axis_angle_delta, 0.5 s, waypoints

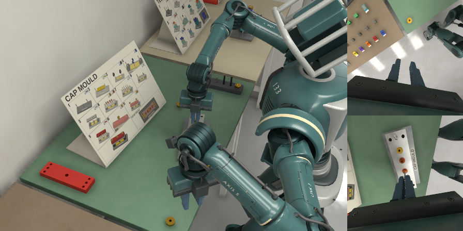R 373 43 130, 0 0 -100, -97 -25 0, 4. L 220 479 301, 0 0 -100, -72 -70 0, 24. Base. Camera 61 967 1046, 29 -68 -68, -92 -40 1

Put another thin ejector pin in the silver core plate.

right position: 0.0 0.0 -0.8; rotation: -0.71 -0.64 0.30 0.2; gripper: 0.0
left position: -0.1 0.0 0.0; rotation: 0.91 -0.38 0.17 0.4
base: 0.0 0.1 0.0
